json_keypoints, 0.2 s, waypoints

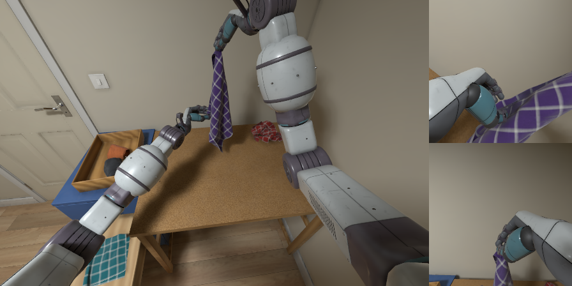R 852 -109 1380, 42 50 -76, 91 -24 34, 0, tips 21 56 150, 30 68 153, 5 69 153. L 888 -67 1076, 33 -94 -11, -94 -33 -1, 29, tips 22 -35 152, 30 -83 154, 6 -84 154. Base. Head -7 41. Camera 166 -10 1506, 75 -9 -66, -12 -99 0
{"right": {"points": [802.1, -168.3, 1472.0, 842.8, -106.3, 1377.1, 861.0, -111.1, 1383.9], "thumb": [21.5, 56.4, 149.9], "index": [29.9, 68.3, 153.2], "middle": [5.4, 68.7, 153.3]}, "left": {"points": [848.5, 45.8, 1089.6, 865.3, -74.7, 1076.2, 911.1, -58.6, 1076.5], "thumb": [22.2, -34.7, 151.9], "index": [30.1, -83.0, 153.8], "middle": [5.9, -84.3, 153.8]}, "base": [0.0, 0.0, 0.000], "head": [-0.120, 0.721]}

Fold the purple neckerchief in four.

{"right": {"points": [802.2, -168.0, 1472.0, 842.9, -106.0, 1377.1, 861.1, -110.8, 1383.9], "thumb": [23.9, 70.7, 143.5], "index": [28.9, 57.0, 148.8], "middle": [6.5, 63.2, 150.9]}, "left": {"points": [848.1, 42.8, 1089.6, 866.0, -77.4, 1076.2, 909.8, -61.9, 1076.5], "thumb": [21.2, -34.7, 154.0], "index": [30.1, -80.9, 154.2], "middle": [5.9, -80.3, 154.8]}, "base": [-0.1, 0.1, 0.000]}
